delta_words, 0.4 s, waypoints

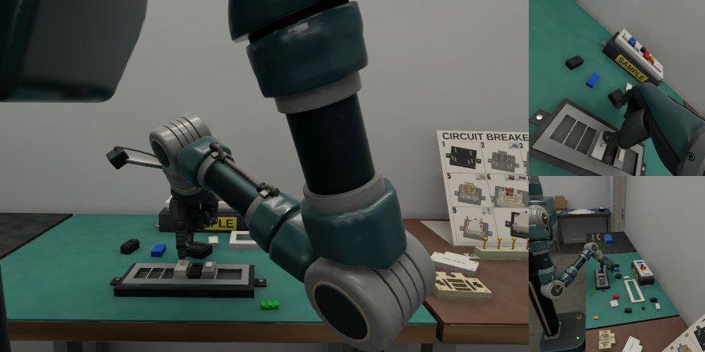R -136 255 635, 0 100 -2, -2 2 100, 32, tips 17 14 125, 15 78 125, 7 43 74, -10 40 66, -21 39 60. Base. Camera 309, 0 19 98, 100 -2 0

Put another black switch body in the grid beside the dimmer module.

R left 121 down 2 away 80 tipaway 1 cw 10 open 2t498500499i500502500m500500499r500500499l501500500 B500500500
